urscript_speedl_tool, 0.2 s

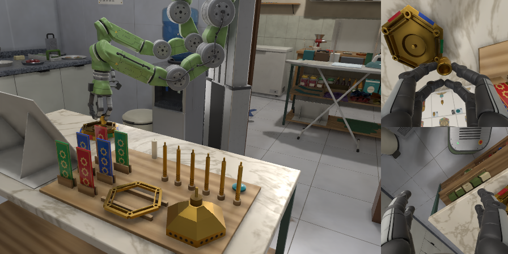R -431 314 1535, 0 100 0, 43 0 -90, 126, tips 18 -74 147, 18 74 147, -18 74 147, -18 -74 147. L -353 385 1107, -9 99 -10, 69 -1 -72, 23, tips 18 19 147, 18 -20 147, -18 -7 142, -18 7 142. Base. Camera 1315, 1 35 94, 100 -3 0

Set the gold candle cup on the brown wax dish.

speedl(in_tool([0.000, -0.002, 0.001, 0.00, 0.00, 0.00]), a=5) # right
rq_move(0) # right
set_thumb([0.000, 0.000, 0.000]) # right
set_index([0.000, 0.000, 0.000]) # right
set_middle([0.000, 0.000, 0.000]) # right
set_ring([0.000, 0.000, 0.000]) # right
speedl(in_tool([0.045, -0.216, 0.005, 0.02, -0.01, 0.03]), a=5) # left
rq_move(240) # left
set_thumb([0.000, -0.005, -0.005]) # left
set_index([0.000, 0.005, 0.000]) # left
set_middle([0.000, 0.005, 0.000]) # left
set_ring([0.000, -0.008, -0.001]) # left
set_base([0.000, 0.000, 0.00])
